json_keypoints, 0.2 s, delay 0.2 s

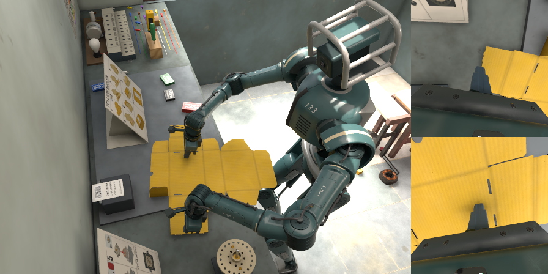R 540 -61 28, 18 0 -98, 1 -100 0, 0. L 551 306 76, 22 -1 -98, -1 -100 1, 0. Base. Camera 545 846 1148, -6 -67 -74, -100 7 2
{"right": {"points": [518.2, -61.1, 146.3, 540.3, -50.6, 28.4, 540.4, -70.6, 28.3]}, "left": {"points": [524.3, 307.0, 193.4, 550.8, 295.9, 76.5, 551.1, 315.9, 76.3]}, "base": [0.0, 0.0, 0.000]}

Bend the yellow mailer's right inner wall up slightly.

{"right": {"points": [518.5, -60.9, 138.6, 540.2, -50.2, 20.6, 540.2, -70.2, 20.5]}, "left": {"points": [520.5, 312.0, 146.4, 544.8, 301.8, 28.9, 545.0, 321.8, 28.9]}}
